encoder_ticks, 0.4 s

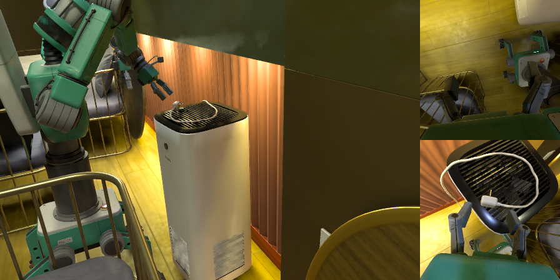R joints 146 -10 58 107 -69 -74 133, 428 -20 814, 51 -40 -76, -62 -79 0, 68. L joints 170 37 20 133 -47 -59 45, 331 306 801, 0 0 -100, 0 -100 0, 116. Torso joints 36. Base. Camera 43 -1335 1156, 36 85 -38, 91 -42 -6
3710,1939,2707,3261,1263,1208,3557,68,3980,2471,2272,3566,1518,1375,2565,116,36,0,0,2048

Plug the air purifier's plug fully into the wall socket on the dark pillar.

3691,1934,2676,3267,1237,1239,3564,68,3980,2471,2272,3567,1518,1376,2565,116,36,0,0,2048
